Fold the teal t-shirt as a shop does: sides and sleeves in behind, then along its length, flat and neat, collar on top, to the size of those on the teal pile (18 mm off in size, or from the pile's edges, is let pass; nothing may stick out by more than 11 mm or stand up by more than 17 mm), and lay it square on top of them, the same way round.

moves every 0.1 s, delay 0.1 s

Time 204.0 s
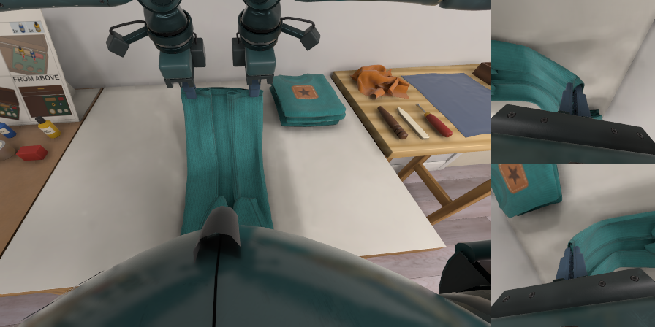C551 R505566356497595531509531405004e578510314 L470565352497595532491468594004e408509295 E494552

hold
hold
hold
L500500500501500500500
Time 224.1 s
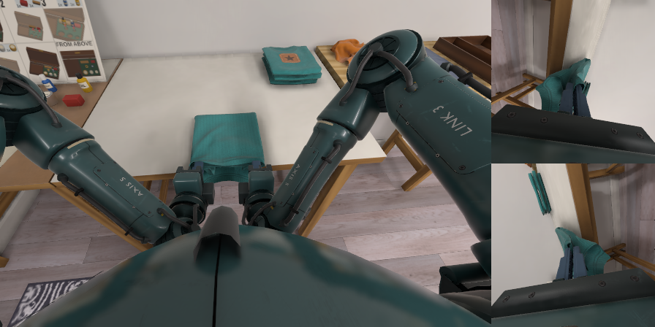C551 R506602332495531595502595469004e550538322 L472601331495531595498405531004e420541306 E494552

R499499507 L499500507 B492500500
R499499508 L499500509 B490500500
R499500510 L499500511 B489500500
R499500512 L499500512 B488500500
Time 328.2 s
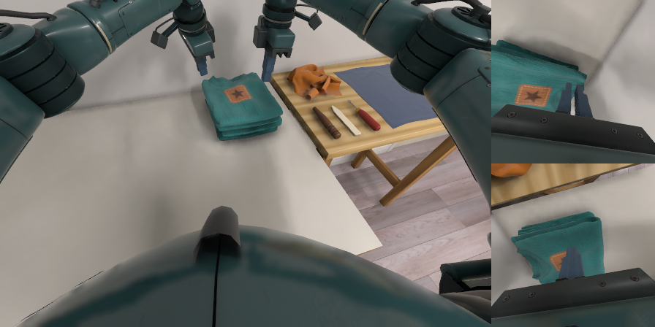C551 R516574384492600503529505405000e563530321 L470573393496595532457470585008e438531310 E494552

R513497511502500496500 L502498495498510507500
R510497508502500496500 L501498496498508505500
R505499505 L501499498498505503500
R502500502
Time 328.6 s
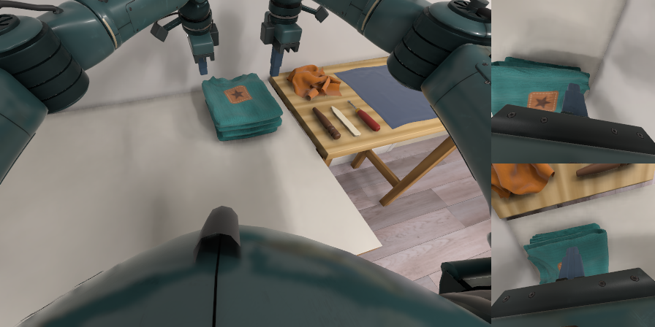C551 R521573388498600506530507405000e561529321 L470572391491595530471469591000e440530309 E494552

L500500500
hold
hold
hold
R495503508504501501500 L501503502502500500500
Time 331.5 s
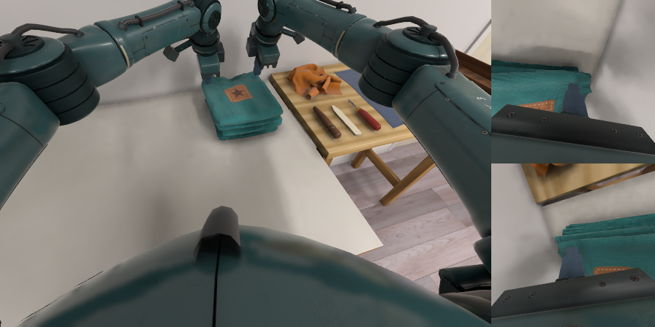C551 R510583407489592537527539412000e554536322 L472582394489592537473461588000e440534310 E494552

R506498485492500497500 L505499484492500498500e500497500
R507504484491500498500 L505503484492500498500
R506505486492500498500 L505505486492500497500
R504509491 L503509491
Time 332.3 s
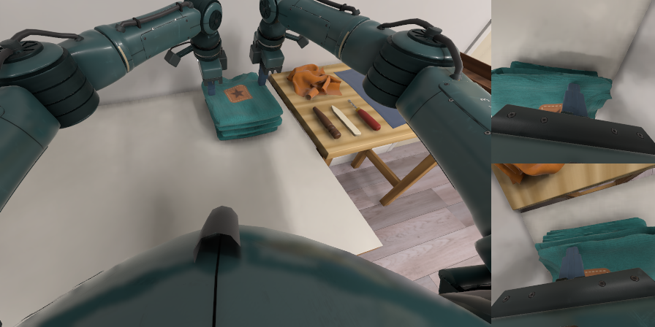C551 R513588400493597525528526408000e556538322 L475587387493597525472474592000e439537310 E494552

R500511500 L501511500
R500506500 L500506500
hold
R500502500499500500500
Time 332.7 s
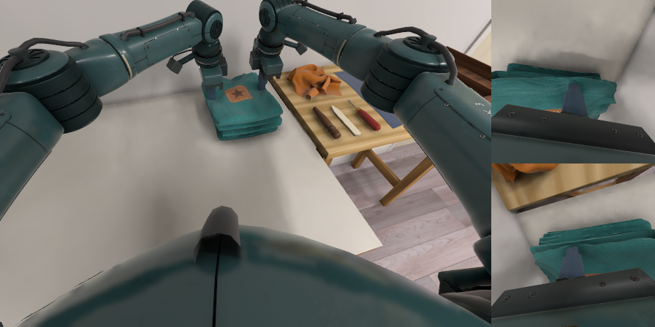C551 R513591400492596525528527408000e556539322 L475590387493597525472474592000e438538310 E494552

hold
hold
hold
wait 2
R500495500 L500494500
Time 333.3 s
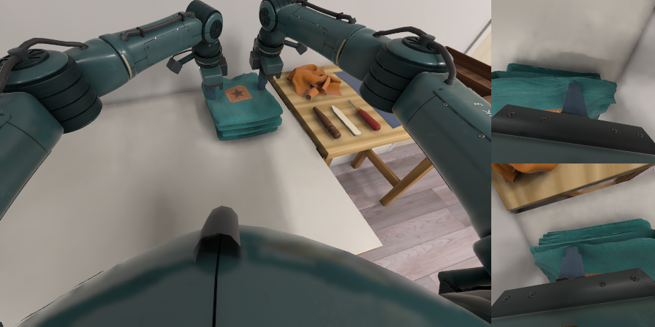C551 R513591400492597525528526408000e556539322 L475590387493597525472474592000e438538310 E494552

R500487500 L500487500
R500483500 L500483501
R500482499 L501483499499500500500
R502487494497500499500 L503487494497500499500
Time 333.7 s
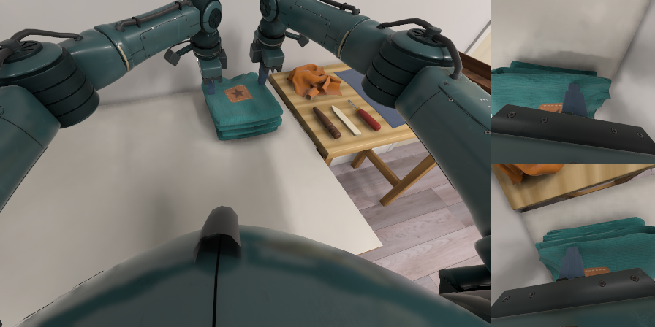C551 R513585400492597524528526408000e556537322 L475584387493597525472474592000e439536310 E494552

R505492489495500498500 L504492489495500499500
R505496486494500498500 L504496486494499498500
R506499485493500498500 L505499486493500498500
R506503486493500498500 L505503486493500498500
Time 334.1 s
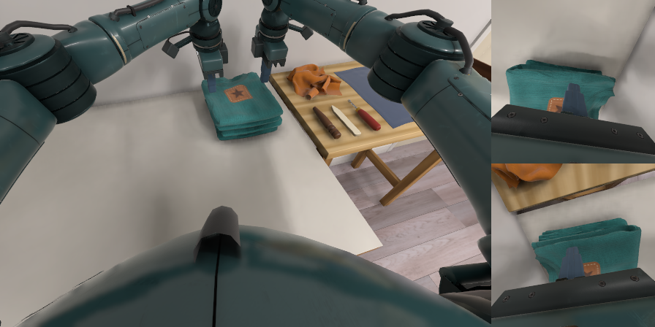C551 R515582394495599516529517406000e558535322 L477581381495599516471483594000e439534310 E494552

R505506487494500498500 L505506486494500498500
R503509492496500499500e504500499 L503509491496500499500
R501511497 L501511497
R500513500 L501513500
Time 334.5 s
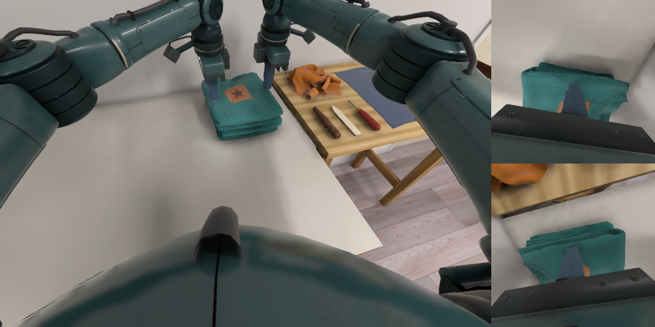C551 R517586391497599510529511405000e559535322 L478585378497599510471490595000e438537310 E494552

R500515500 L500515500
R500514500 L500514500
R500512500 L500511500
L500507500
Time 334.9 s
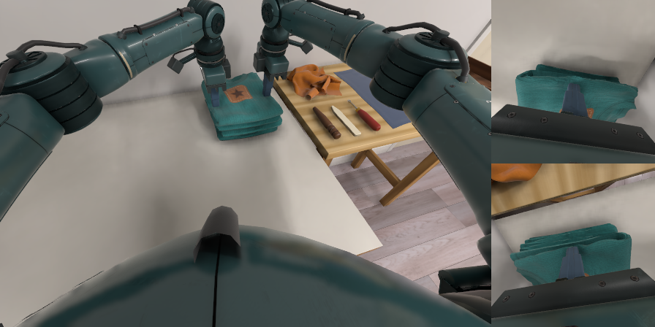C551 R517592391497599510529511405000e559538322 L478590378497599510471489595000e438539310 E494552

R500501500 L499502500
R500495500 L500495500e500493501
R501487500 L500487500
R500481500 L500482500
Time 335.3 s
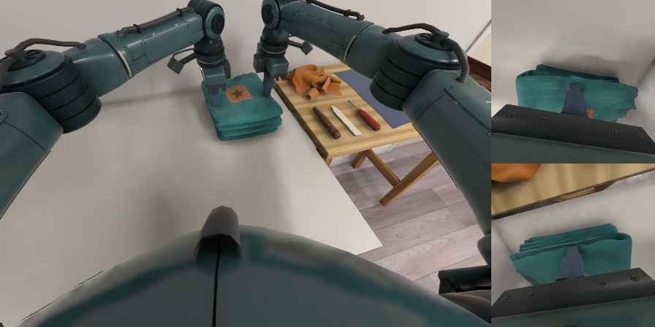C551 R517589390497599510529511405000e560537322 L478588378497599510471489595000e438537310 E494552

R500481499 L500481499
R502486494498500499500 L502486494498500499500
R505491488496500498500 L504491488496500499500
R506496485495500498500 L506496486496500499500
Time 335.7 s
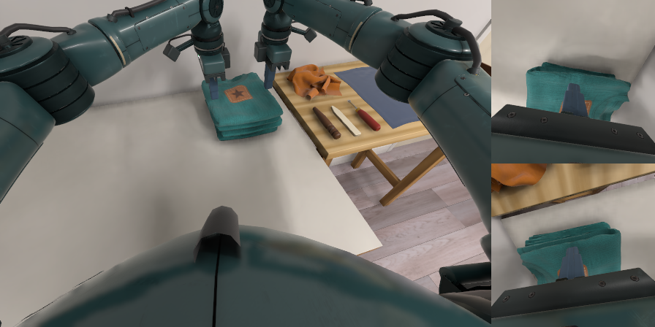C551 R518583388498600507529508405000e561534322 L479582375498600507471492595000e437535310 E494552

R507499485495500499500 L506500485495500499500
R506503485496500499500 L505503485495500498500
R506506486496500499500 L504505486496500498500
R503509491 L503508491
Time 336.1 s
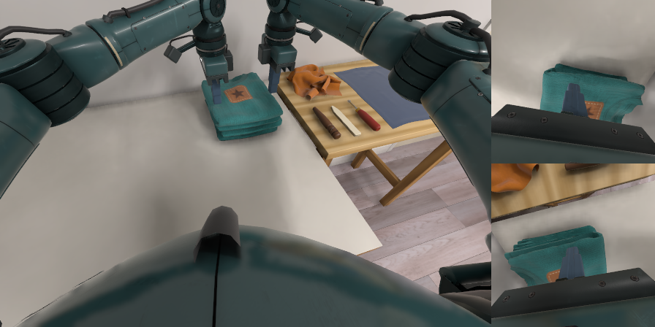C551 R520584381500600501529501404000e566535321 L481583369500600501471499596000e435536309 E494552

R501511497 L502512497499500500500
R500514500 L500515500
R500516500 L500516500
R500515500 L500514500
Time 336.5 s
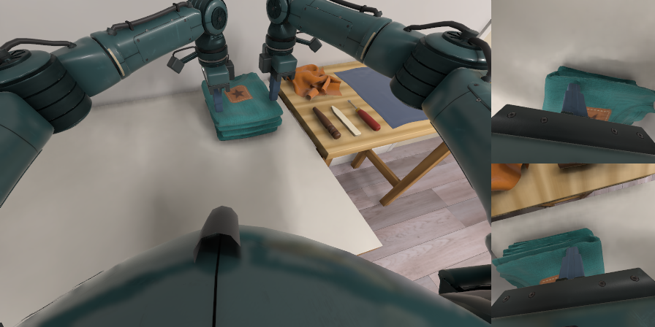C551 R520589381500600500529500404000e567537321 L482588368500600500471500596000e435538309 E494552

R500512500 L500512500
R500507500 L500507500
hold
R500503501499500500500
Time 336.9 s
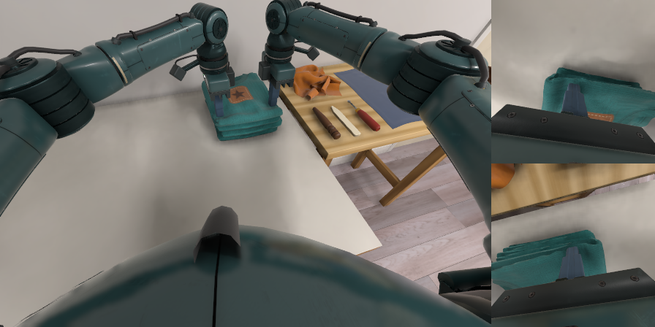C551 R520592381500600501529501404000e567540321 L482591368500600501471499596000e435541310 E494552

hold
hold
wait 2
R500494500e500493501 L500496500
R500485500 L500487500
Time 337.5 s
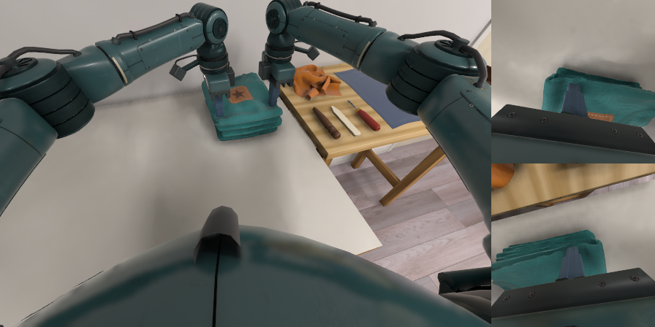C551 R520592381500600500529500404000e567539321 L482591368500600501471500596000e435540310 E494552

R500480501 L500481500
R500480499 L500480499
R501485494 L502485495e498489500
R503491489 L504491490
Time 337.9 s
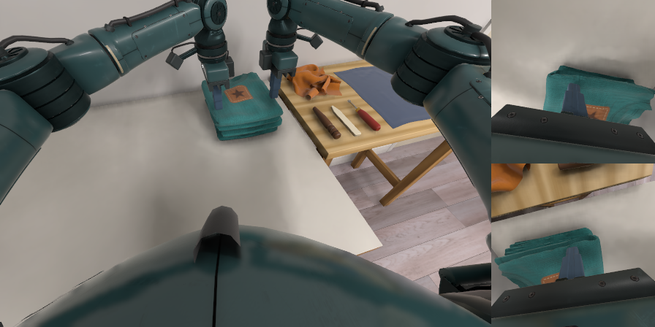C551 R520585381500600500529500404000e567535321 L482584368500600500471500596000e435537310 E494552

R505496487 L504496487
R504500487 L504500487
R504503487 L505503487
R504506488 L504505488
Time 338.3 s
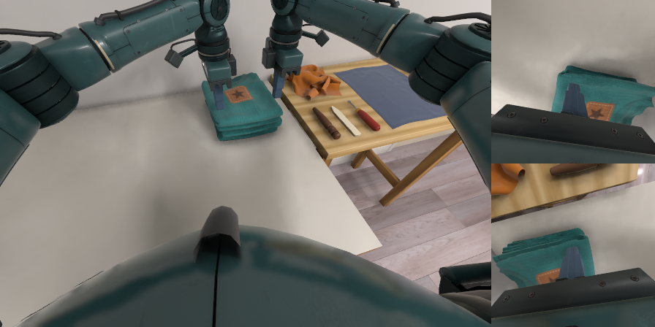C551 R522583375500600500529500404000e575535320 L484582362500600500471500596000e431536309 E494552

R503509492 L503509493
R501512497 L501512498
R500514500 L500515500
R500516500 L500516500
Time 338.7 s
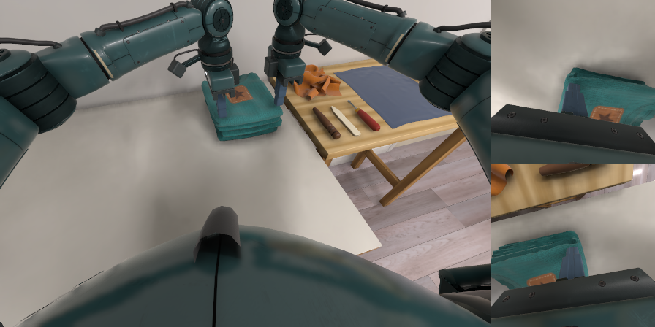C551 R523587372500600500529500404000e577538319 L485586359500600500471500596000e430539309 E494552

R500515500 L500515499
R500513500 L500512500
R500507500 L500507500
hold
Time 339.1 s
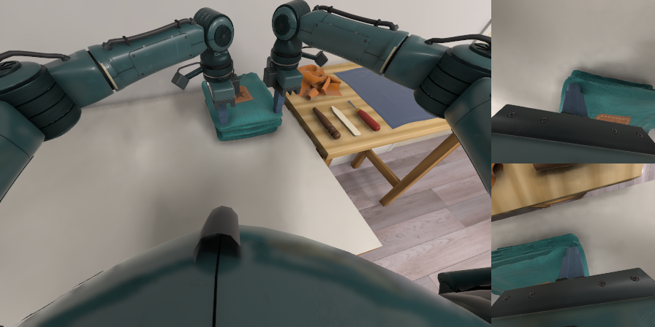C551 R523593372499600500529500404000e577540320 L485591360500600501471500596000e430542309 E494552

R500503501
hold
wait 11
R500502501
R500496501 L499498500
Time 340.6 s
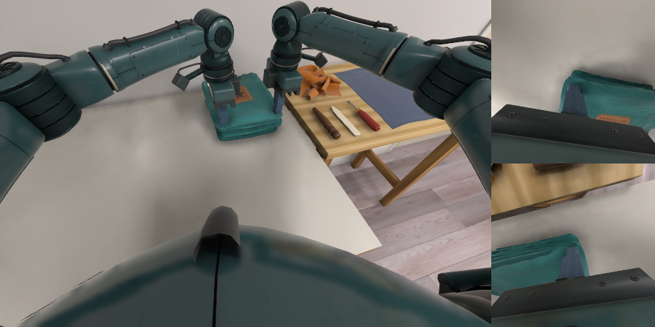C551 R523593372499600500529500404000e577540320 L485591360500600501471499596000e429542309 E494552

R500490501500500499500 L499491501
R500485500e499489500 L500487501e501496500
R500483500 L500484500e501489501
R500483500 L500483500e501487500
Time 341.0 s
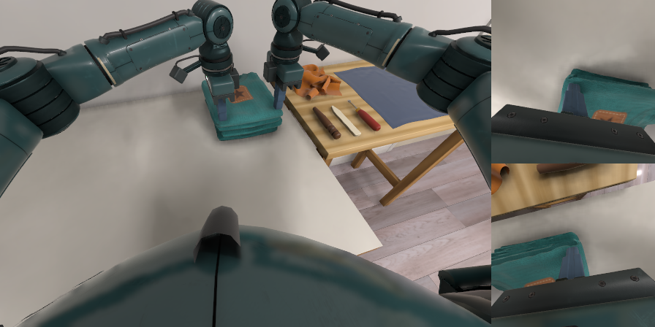C551 R523587372500600500529500404000e577536319 L485586359500600500471500596000e430539309 E494552

R500485500 L499484501e502489501
R501488502 L496488504
R503491505 L492491508501500500500
R504492507 L489492511
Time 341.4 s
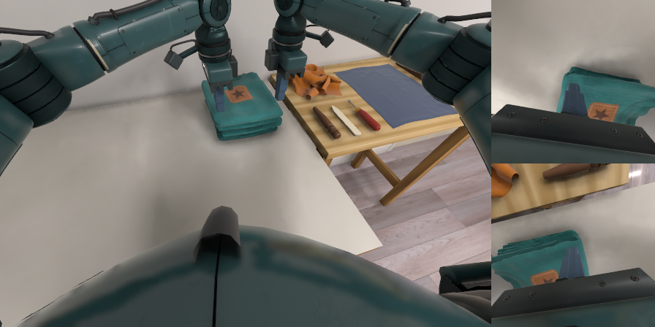C551 R524581373500600500529500404000e576534319 L483580361500600501471499596000e430535309 E494552

R504491507 L486491513502500501500
R504490508 L485490515502500501500
R505489509 L484490515502500501500
R505490509 L485490515503500501500
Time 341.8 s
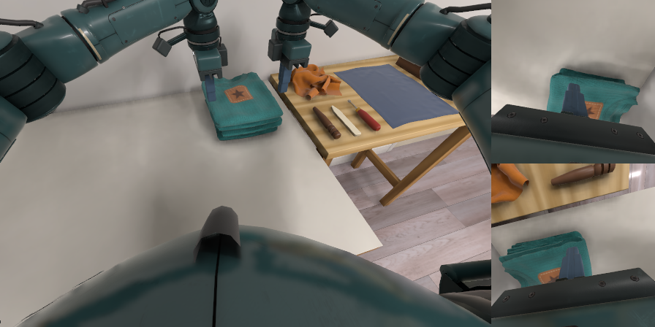C551 R526577377500600500529500404000e574532320 L477576367499600503471497596000e429533309 E494552

R504491508 L486490514
R503491507 L487492512502500500500
R503493505 L490494510
R502496503 L494496506
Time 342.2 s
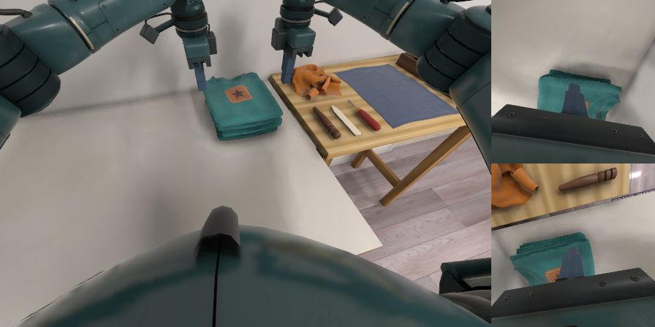C551 R527573379500600500529500404000e572530320 L471572372499600506471494595000e430531308 E494552

R501499501
hold
hold
R490504499500500501500 L510504495501500495500
R480507499 L521508490502500489500
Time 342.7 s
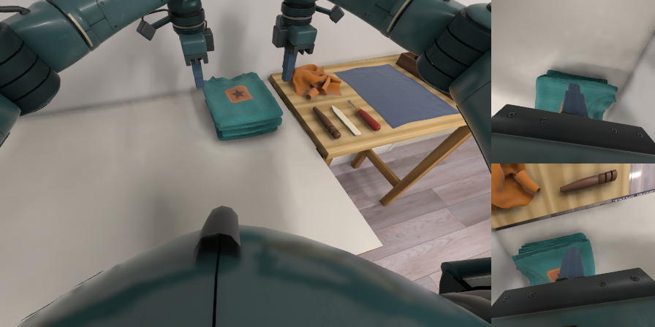C551 R527573380500600500529500404000e571530320 L471572373500600507471494595000e428531308 E494552

R475509498499500502500 L524510488502500486500
R476511498 L524510488502500486500e484514497
R476513498500500502500e485504503 L524512488501500486500e483515497
R476514498500500502500 L524514487501501486500
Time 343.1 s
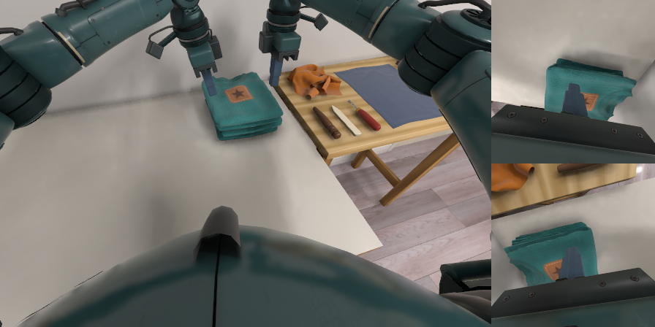C551 R517576379498600499529500404000e564532321 L482575368519598510470496595000e421537307 E494552

R476515499500500502500 L524515487502501486500
R478518498 L522517488502500487500
R486515499500500501500 L514515493501500491500
R496513500 L505513498
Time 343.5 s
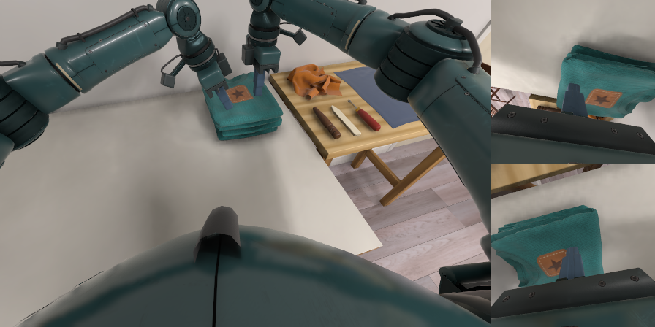C551 R507584378496600499529500404000e558536322 L492583362538592512470500595000e417546305 E494552

R500514500 L501513500
R501515500 L500514500
R500514500 L499514500
R500512500 L499511500
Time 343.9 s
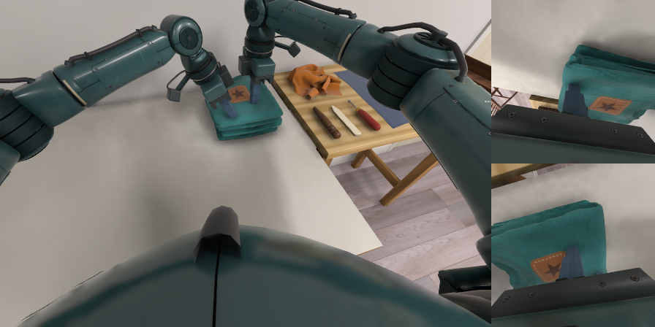C551 R507590378495600499529500404000e559539322 L492588362539591512471500596000e417549304 E494552

R500507500 L499507500
hold
R500504500499500500500
R500502500 L499504500
R500495500 L499497500
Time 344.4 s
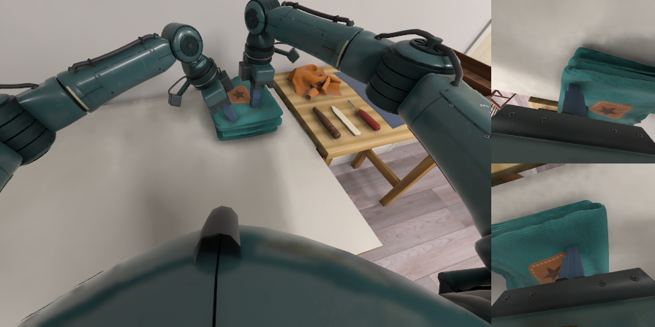C551 R506592378495600499529500404000e558540322 L492590363540591513471500596000e416550304 E494552

R500487500 L499489501
R500481500 L500483501
R500480501 L499481501
R497485505502500499500 L493486506500500502500
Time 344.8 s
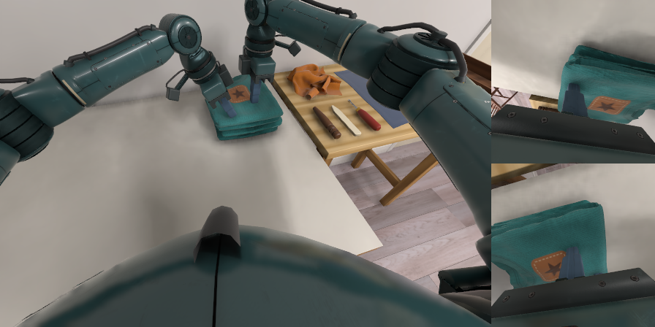C551 R507586378495600498529500404000e558536322 L492584363539591512471500596000e417547305 E494552

R494492510504500499500 L486492513501499505500
R493496513504500499500 L483497516502499505500
R493499513504500499500 L483500516502499505500e502489502
R493503512505500499500 L483503516501499506500e503490501
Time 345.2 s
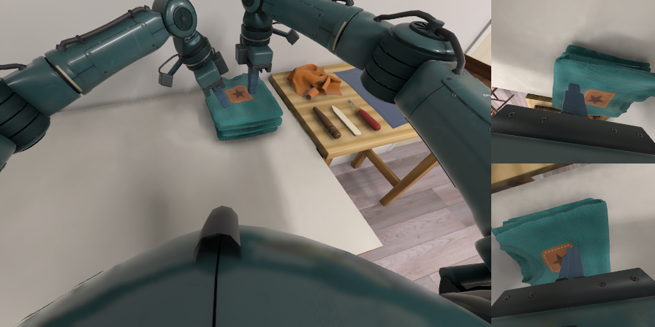C551 R504582382496600503529504404000e552534322 L486582368534593514470497595000e418543305 E494552

R494506511504500499500e488498499 L484505514501499505500e503495502
R496509507 L490508509501499503500e501501500
R498510503501500500500 L497511503e502506501
R500514501 L501513500
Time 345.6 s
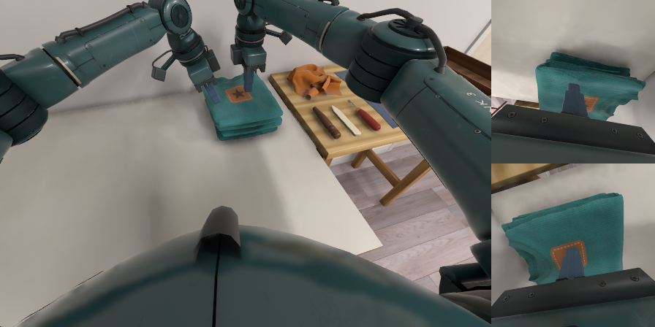C551 R502585386497600508529508405000e548535321 L480584373528595516469493595000e419543306 E494552

R501515500 L501514500
R500515500 L500514499
R500512500 L500511500
L500507500
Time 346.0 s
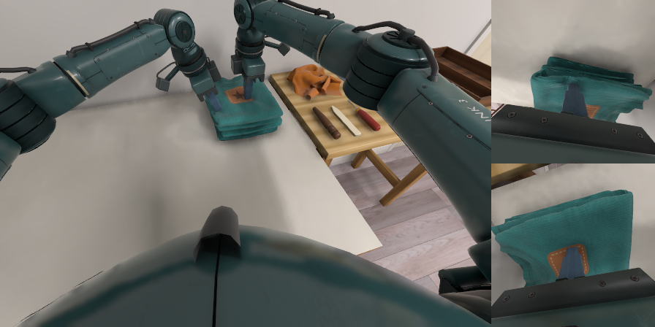C551 R502591386497600508529508405000e549538321 L481589373528595516469493595000e419546306 E494552

R500504500
hold
R500502500 L500503500
R500495500 L500497500
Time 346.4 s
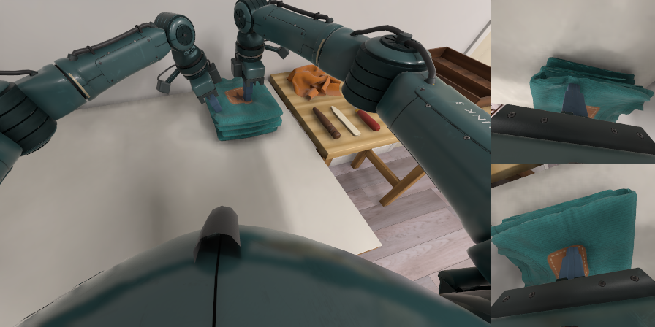C551 R502592386497600508529509405000e549538322 L481590373528595516468493595000e419546306 E494552

R500487500 L500489500
R500481500 L500483500
R499480500501500500500 L500481501
R497485505503500501500 L498486506502499501500
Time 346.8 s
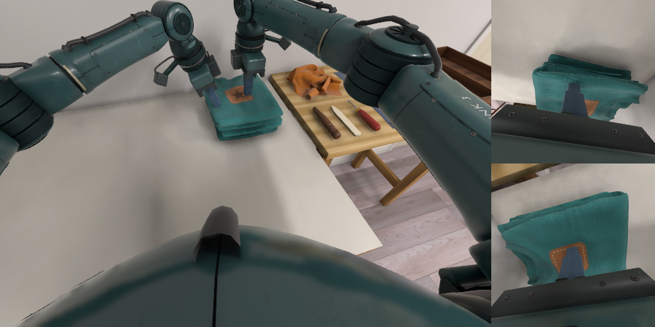C551 R502585386497600509529509405000e548535321 L481584373528595516469493595000e419543306 E494552

R495492510505500501500 L496492512503499501500
R494497512506500502500 L495497516504499501500
R494499513507500502500 L494499516504499501500
R494503513507500502500 L495502515504498502500
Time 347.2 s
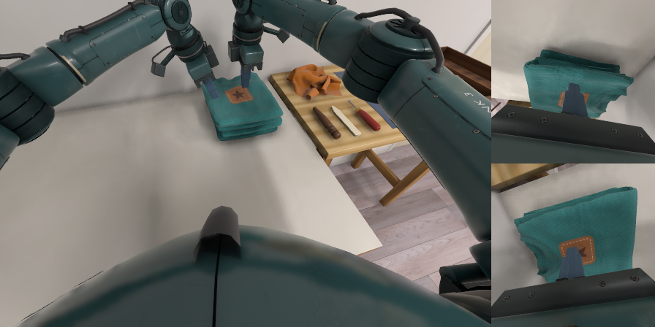C551 R500583391495598517529518406000e547534321 L479582379526594521467488594000e421542307 E494552

R494506512506500502500 L496505514504498501500
R496508507504500501500 L497509509503499501500
R498510502 L498511503
R500513500 L500512500
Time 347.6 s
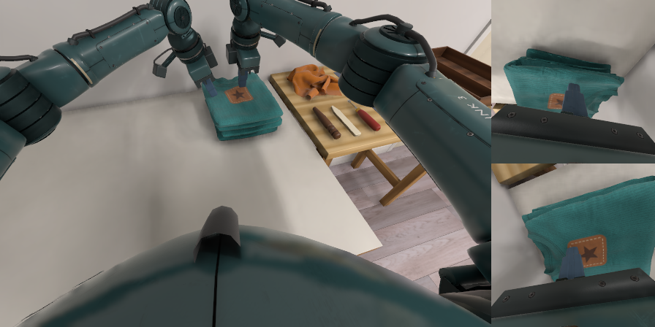C551 R498586394493597523529524407000e546536321 L477585383524594525466484593000e422543307 E494552

R501514500 L500514500e498503499
R500513500 L500513500
R500511500 L500510500
R500506500
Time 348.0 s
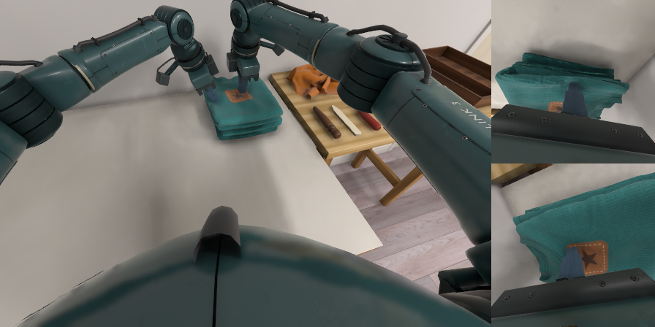C551 R498591394493597523529524407000e547539321 L477589383524594526466483592000e422544307 E494552

L500504500
hold
R500503500
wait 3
R500495500e501494501 L500497500
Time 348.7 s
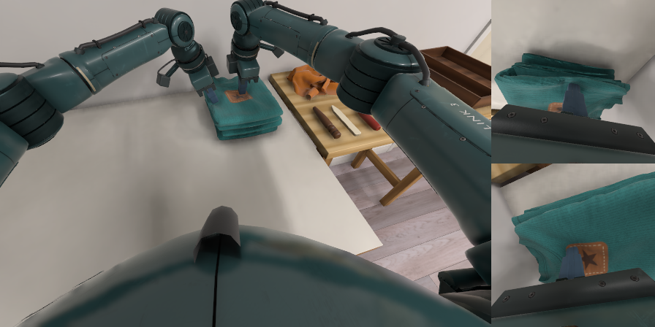C551 R498591394493597524529525407000e547539321 L477589383524594526466483592000e422544307 E494552

R500488500e499490500 L500489500
R501483500 L500484500
R500482500 L500482501
R497486506503500501500 L498486507503499500500
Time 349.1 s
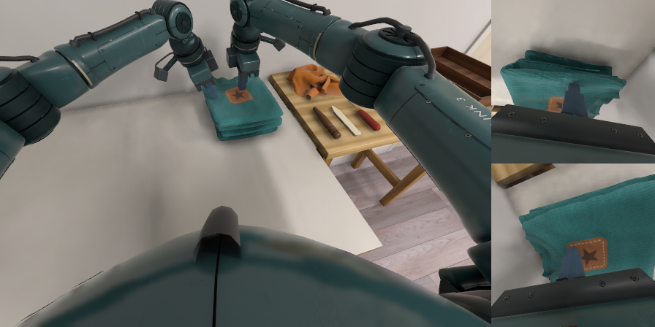C551 R498585394493597523529524407000e546535321 L477584383524594525466484592000e422541307 E494552

R495492510505500502500 L496492513505499501500
R495497513506500502500 L494497515506498502500
R495499513507500502500 L495499515507498502500
R494503513507500502500 L495503516507498502500
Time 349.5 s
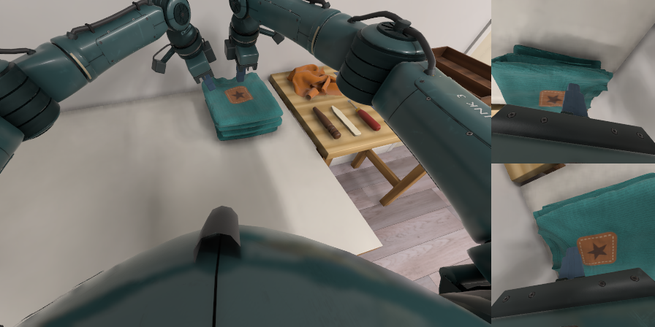C551 R496583399490594532528533410000e545535321 L475582389521592534464475590000e423540307 E494552

R495506512506500502500 L496506515506498502500
R497508507504500502500 L498508509
R499509503 L499509503
R500512501 L500511500
